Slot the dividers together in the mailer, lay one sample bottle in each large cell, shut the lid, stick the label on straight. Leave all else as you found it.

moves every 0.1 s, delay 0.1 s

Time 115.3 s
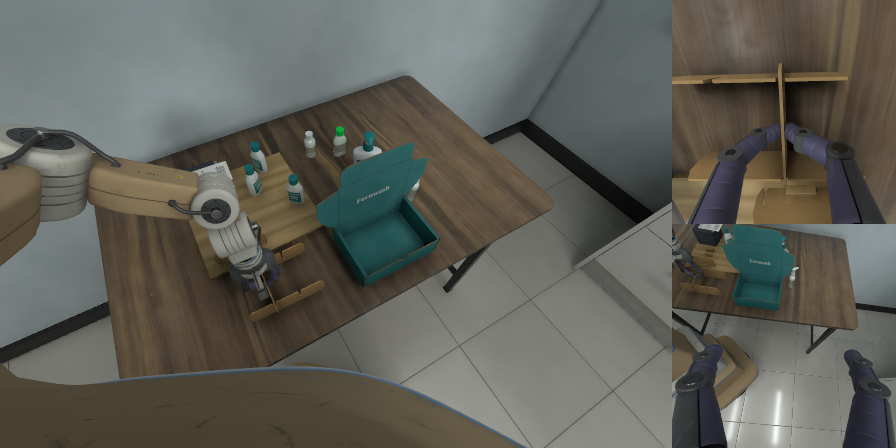C557 R609580273468573560585494552126t500426646i500574647e622504180 L459672317504600502412504454000t500506645i500494646e414569310 E512557

Lt500501500i500499500
Lt500503500i500497500
L499499500t500504500i500495500
Lt500508500i500493500
hold
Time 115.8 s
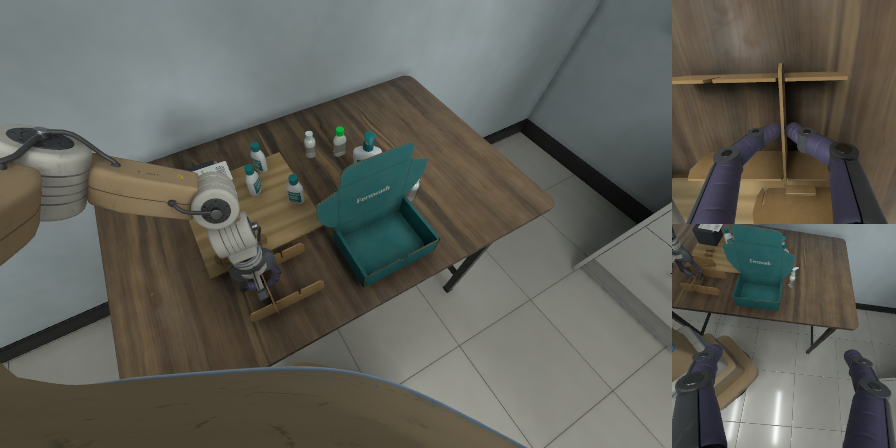C557 R609580273468573560585494552126t500426646i500574647e622504180 L459672317504600502412504454005t500511645i500489646e414569310 E512557

hold
L499497499
L499488499
L499478500500502500500
L498474501500508500500
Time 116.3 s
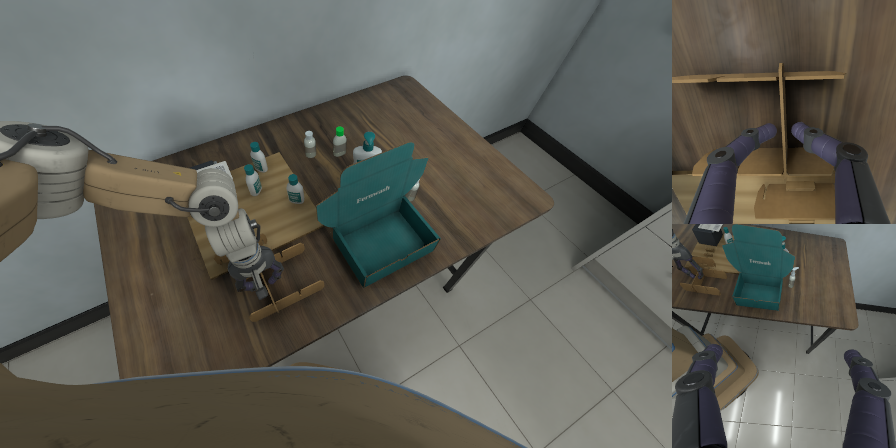C557 R609580273468573560585494552126t500426646i500574647e622504180 L459669317504600502411505454015t500516646i500484647e413568310 E512557

L496475503500514500500e496480507
L494478505500518501500
L493480507500520501500
L491482509500520501500
L490485510500520500500
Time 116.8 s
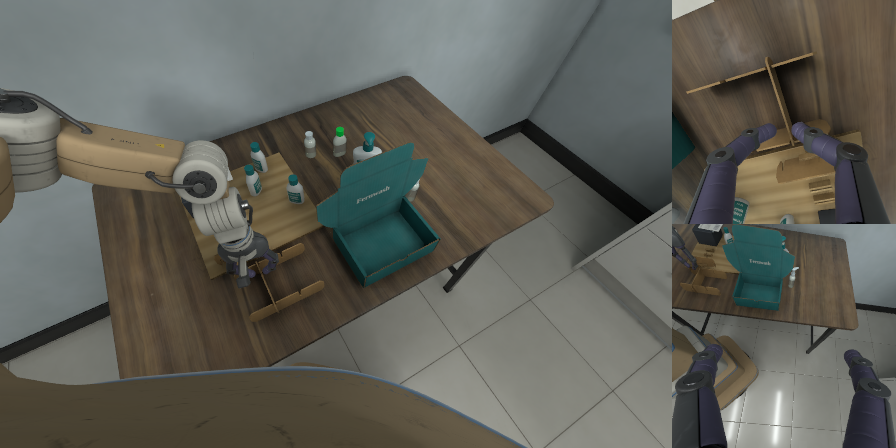C557 R609580273468573560585494552126t500426646i500574647e622504180 L457658319504600501402504480015t500516646i500484647e411559313 E512557

L490487510500520500500
L490488511500521501500
L490490512500520501500
L490492512500520501500
L489492512501520500500
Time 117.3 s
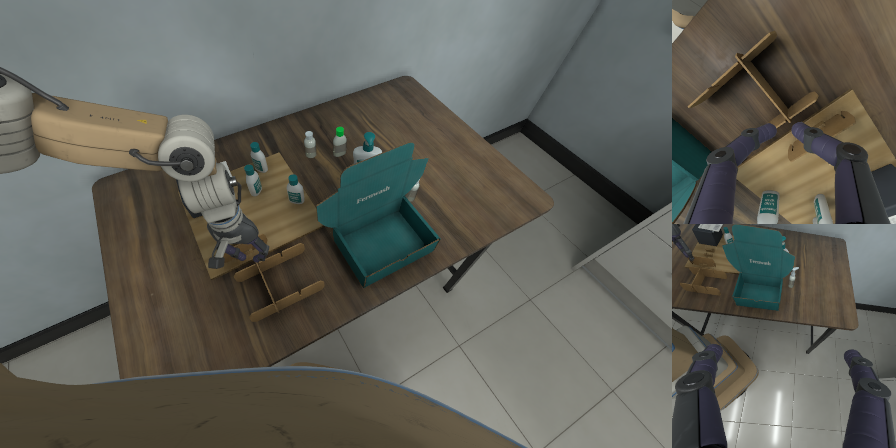C557 R609580273468573560585494552126t500426646i500574647e622504180 L453652326503600500401503516015t500516646i500484647e408552314 E512557

L489494512501520500500
L488496513501520501500
L488498513500521501500e503492503
L488500513500521501500e504493503
L488502513500520501500
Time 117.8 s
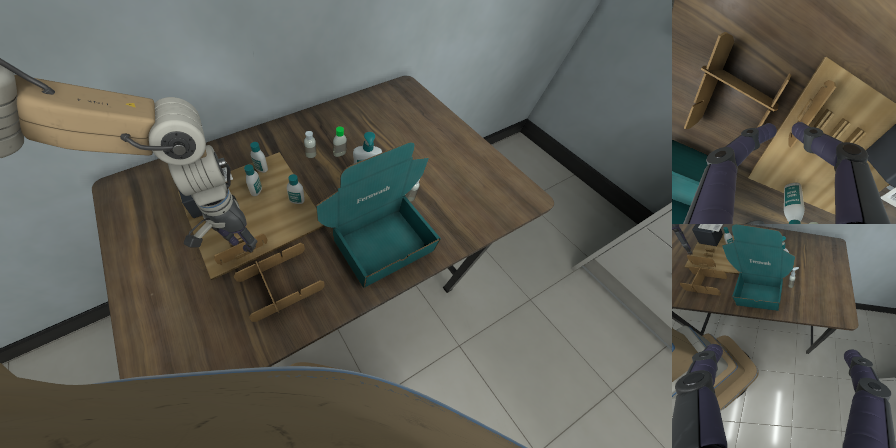C557 R609580273468573560585494552126t500426646i500574647e622503179 L447650333502600499414502551015t500516646i500484647e407548314 E512557

L488505513501520500500
L489508513501520500500
L489512511500520501500
L492515509500520501500
L494516506501518500500
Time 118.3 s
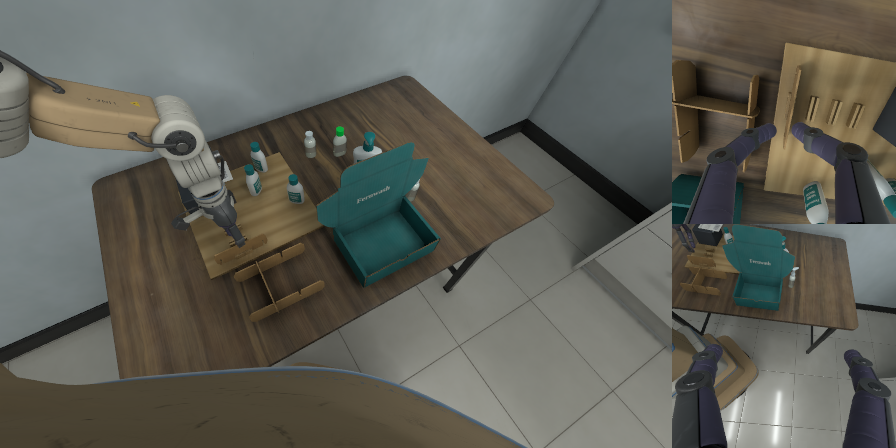C557 R609580273468573560585494552126t500426646i500574647e622504179 L442655339500600499437501578015t500516646i500484647e409548315 E512557

L496514503501513500500
L497509500501507500500
L499503499501503500500
hold
hold
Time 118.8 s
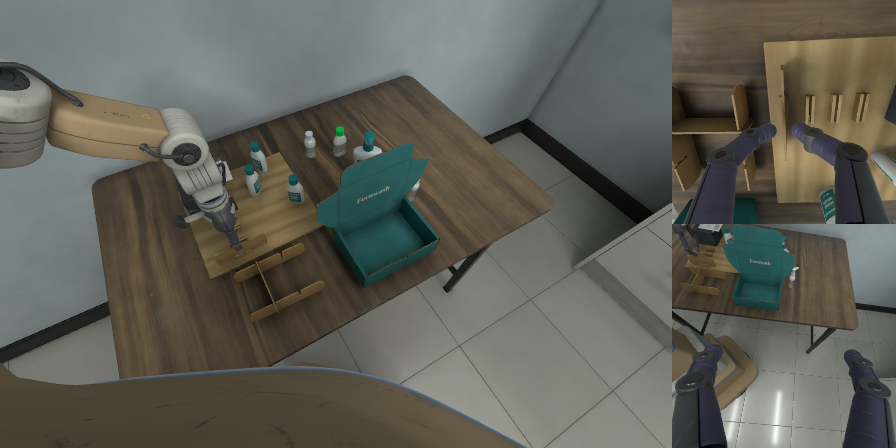C557 R609580273468573560585494552126t500426646i500574647e622504179 L441660341500600500451500587015t500516646i500484647e411551315 E512557

L500508500
L501518500
L501522499
L500518499
L499510499
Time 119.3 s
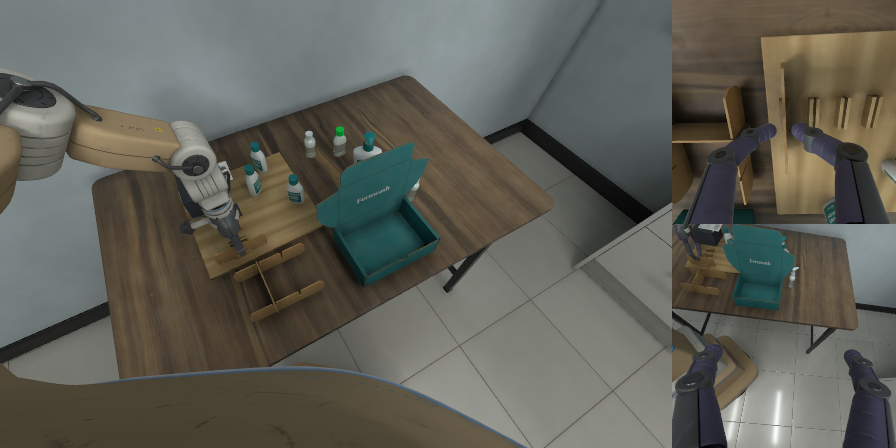C557 R609580273468573560585494552126t500426646i500574647e622504179 L441667341500600500451500587015t500516646i500484647e414556315 E512557

hold
L499499499
Lt500496500i500505500
hold
Lt500496501i500505500
Lt500496501i500505500
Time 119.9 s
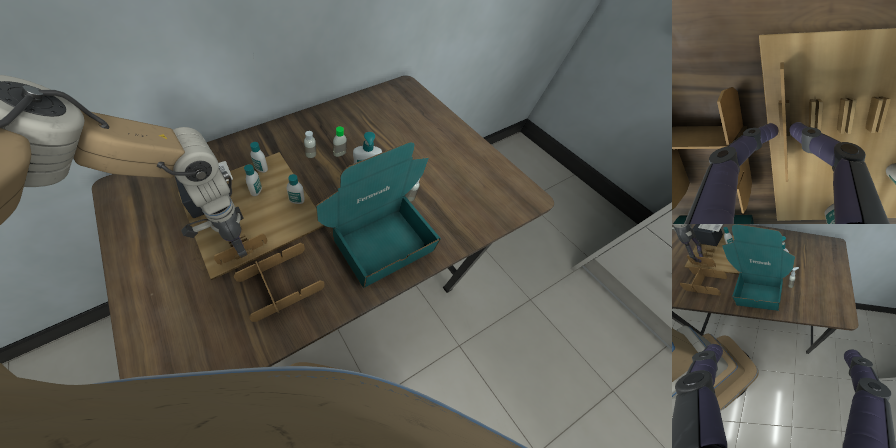C557 R609580273468573560585494552126t500426646i500574647e622504179 L441669341500600500451500587010t500514646i500487647e415558315 E512557

Lt500496500i500505500
Lt500494500i500505500
Lt500498499i500501499
Lt500490495i500515492
Lt500481489i500529482
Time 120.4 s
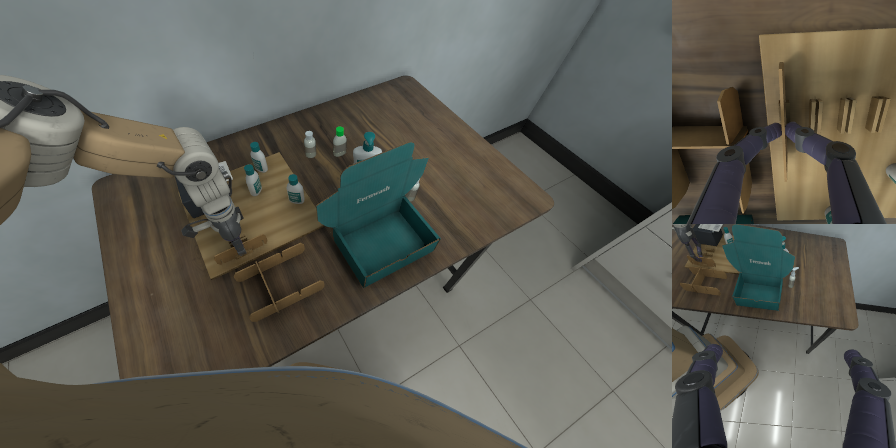C557 R609580273468573560585494552126t500426646i500574647e622504179 L441669341500600500451500587000t500509647i500492647e415558315 E512557

Lt500475484i500537474
Lt500476485
L499498499i500535475
L499490499
L499481499500499500500
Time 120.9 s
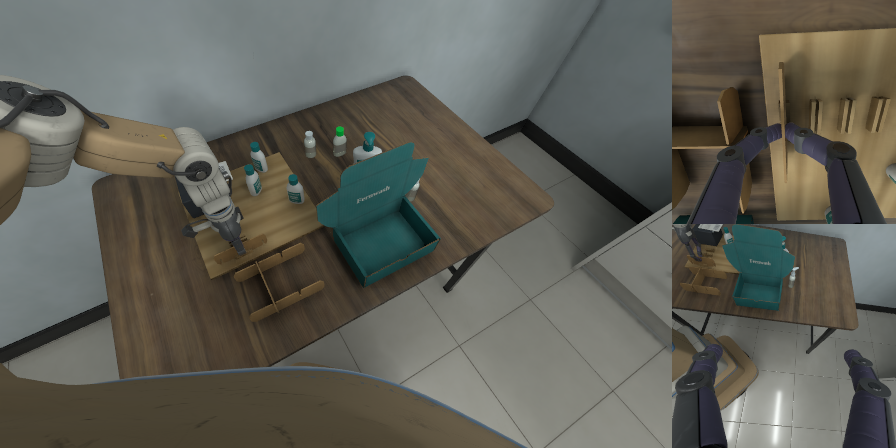C557 R609580273468573560585494552126t500426646i500574647e622504179 L441669341500600500451500587000t500507645i500494645e415558315 E512557

L501475498500494500500
L502474497500489500500
L505475495500484500500
L507478492499482500500
L509481490499482500500
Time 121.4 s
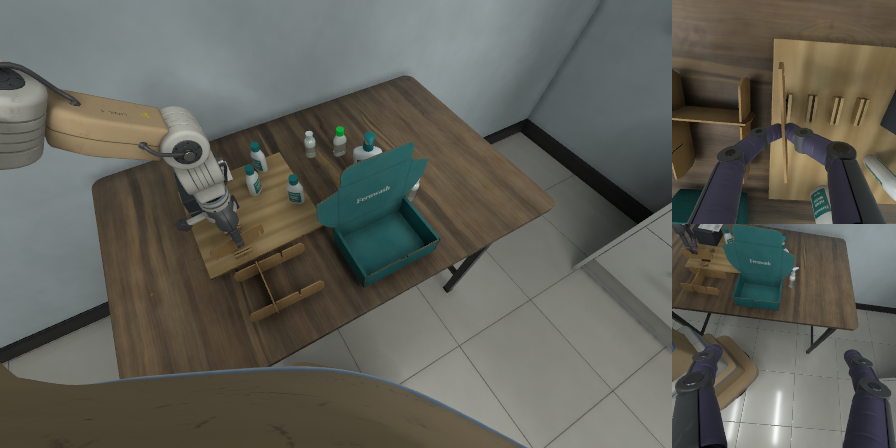C557 R609580273468573560585494552126t500426646i500574647e622504179 L442658340500600500439500579000t500507645i500494645e410551315 E512557

L511482490500482500500
L511485489500481500500
L511487489500481500500
L512489489500481500500
L513489489499481500500
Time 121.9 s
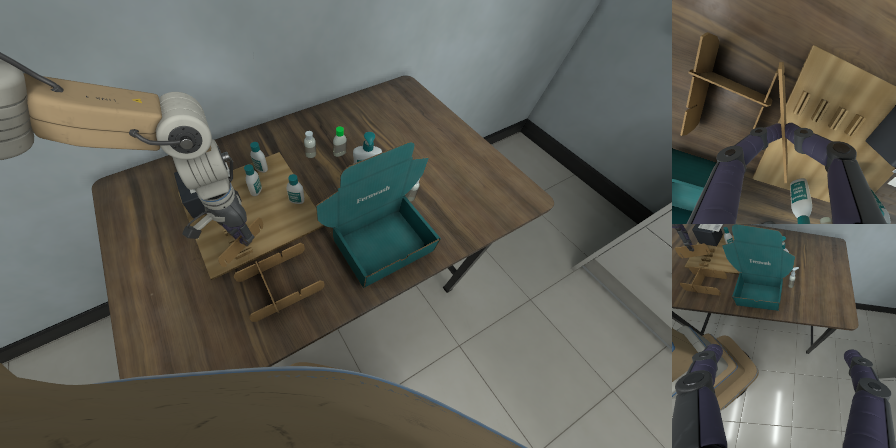C557 R609580273468573560585494552126t500426646i500574647e622504179 L448650335500600500416500555000t500507645i500494645e409548315 E512557

L513491489499481500500
L513492489500481500500
L515494490500481500500
L515496490500482500500e511501503
L515498491500482500500e512501503
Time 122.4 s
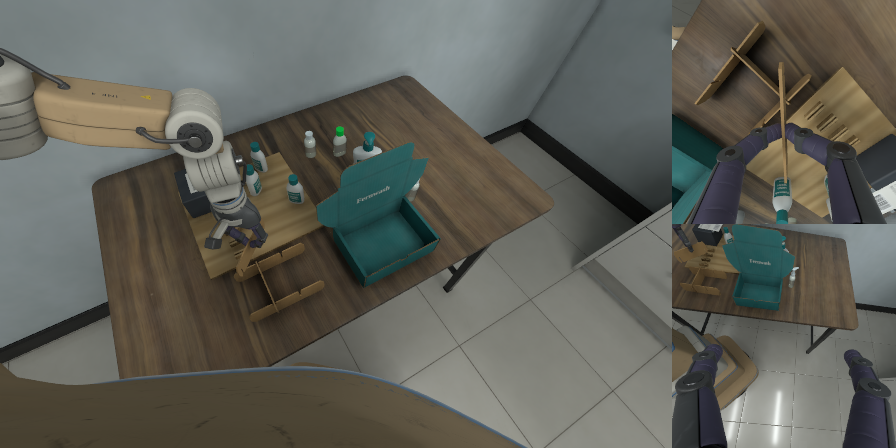C557 R609580273468573560585494552126t500426646i500574647e622504179 L455646330500600500403500523000t500507645i500494645e412549316 E512557

L517499492500481500500
L518501492500480499500
L517503493500481499500
L516506493500482500500
L517509494500482500500
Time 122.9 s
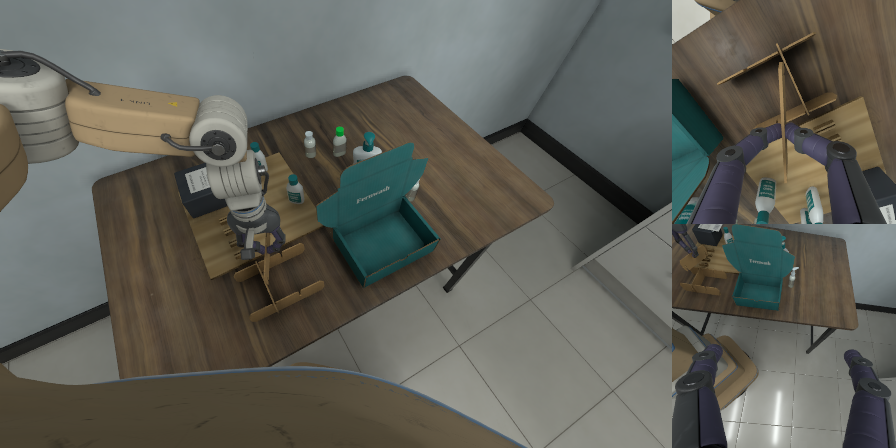C557 R609580273468573560585494552126t500426646i500574647e622504179 L464646326500600500401500489000t500507645i500494645e418552317 E512557

L516514495500481500500
L512517497500482500500
L507518498500485500500
L503517498500488499500
L500509499501493499500
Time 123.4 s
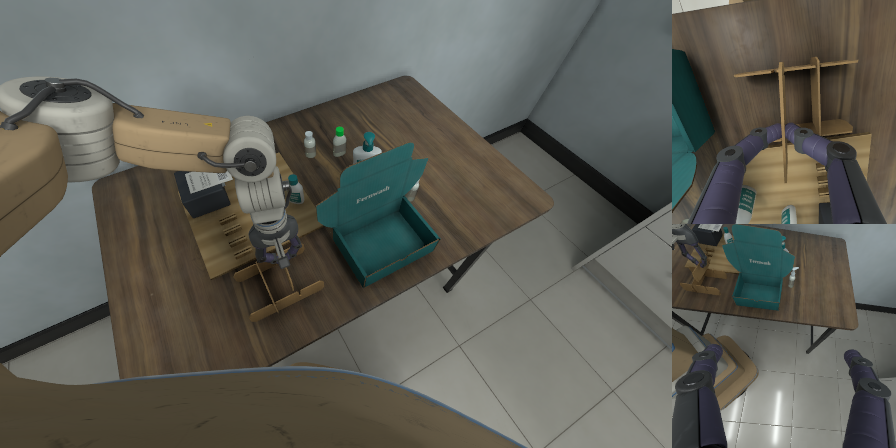C557 R609580273468573560585494552126t500426646i500574647e622504179 L472654324499600499409499459000t500507645i500494645e426559316 E512557

hold
L499499499
hold
hold
L499501499501501498500
L498504499502501497500
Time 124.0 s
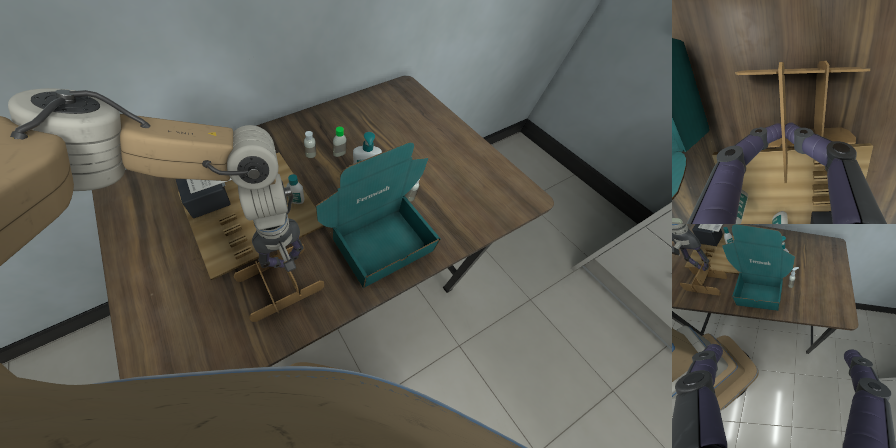C557 R609580273468573560585494552126t500426646i500574647e622504179 L472657324500600500411500453000t500507645i500494645e426561315 E512557

L498504499501501497500
L499503499
L499503499
L499504499
L499504499
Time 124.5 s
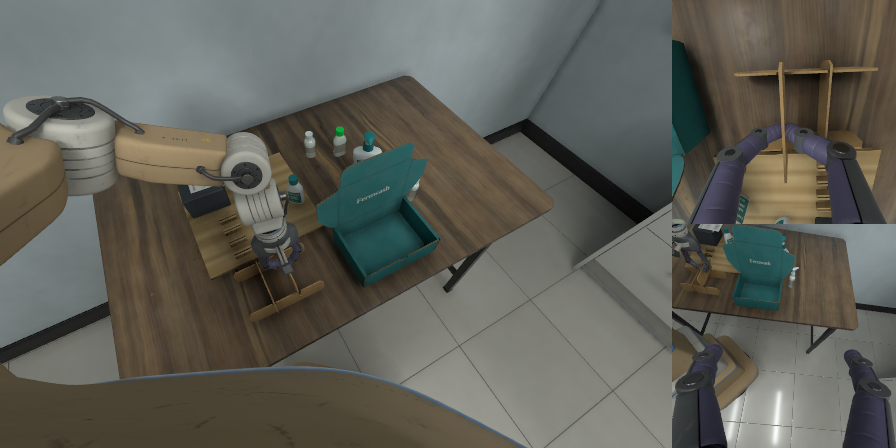C557 R609580273468573560585494552126t500426646i500574647e622504179 L472659324503600501411503455000t500507645i500494645e424562315 E512557

L499504499
L499505499
L500506500
L501507500
L501507500
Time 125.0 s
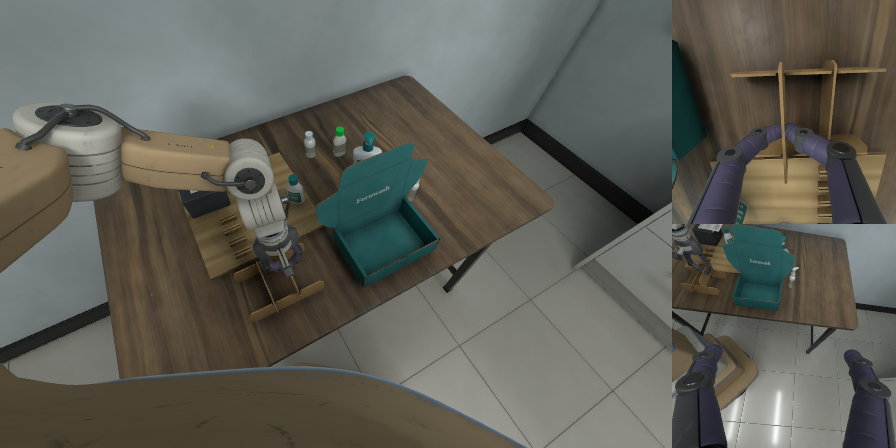C557 R609580273468573560585494552126t500426646i500574647e622504180 L472663324503600501411503454000t500507645i500494645e425564314 E512557

L500507500
L500506500
L500506500
L500506500
L500505499
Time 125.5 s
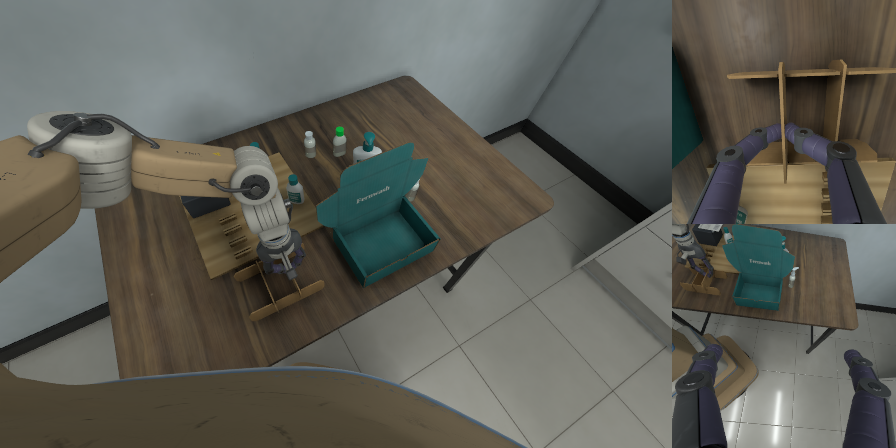C557 R609580273468573560585494552126t500426646i500574647e622504180 L473667324503600501411503454000t500506645i500494645e427567313 E512557

L500504499
L499504499
L499505499
L499505500
L499505500e505499501
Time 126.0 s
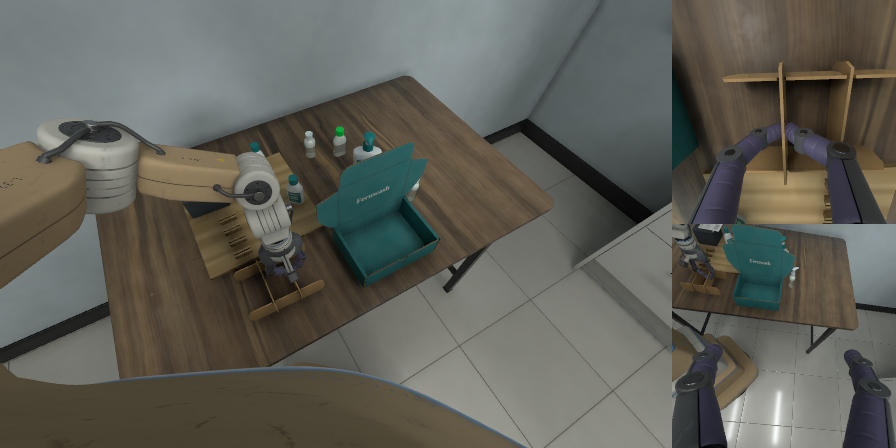C557 R609580273468573560585494552126t500426646i500574647e622504180 L473670324503600501411503454000t500506645i500494645e428568312 E512557

L499505499e504500500
L499504500
L499503499
L499502499
L499501499
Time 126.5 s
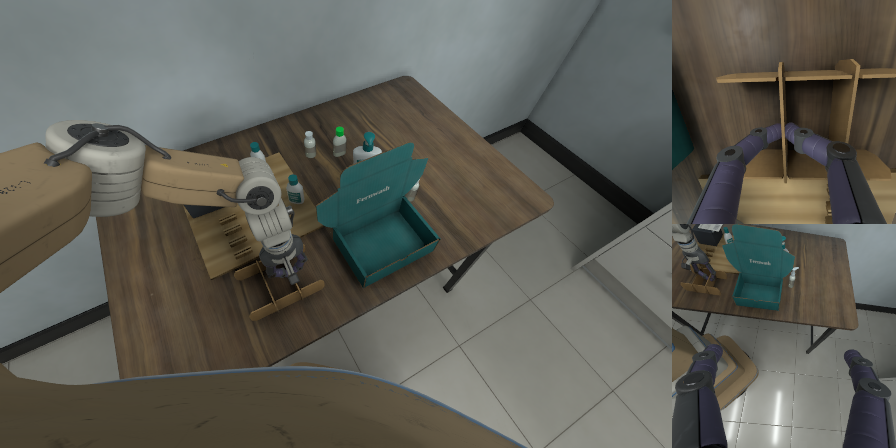C557 R609580273468573560585494552126t500426646i500574647e622504180 L473672324503600501411503454000t500506645i500494645e429569312 E512557

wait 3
L499499499t500482490i500528483
Lt500494497i500510495
Lt500501500i500499500
Lt500503500i500497500
Lt500505500i500496500
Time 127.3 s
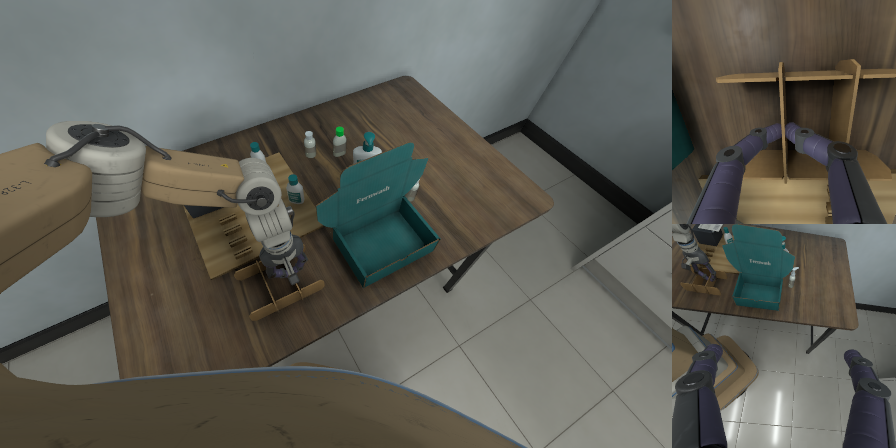C557 R609580273468573560585494552126t500426646i500574647e622504180 L473672324503600501411504454000t500508645i500493646e429569312 E512557

Lt500507500i500493500
Lt500506501
Lt500503501i500496501
L499497499t500507501i500492501
L498488499501500500500t500518500i500482500
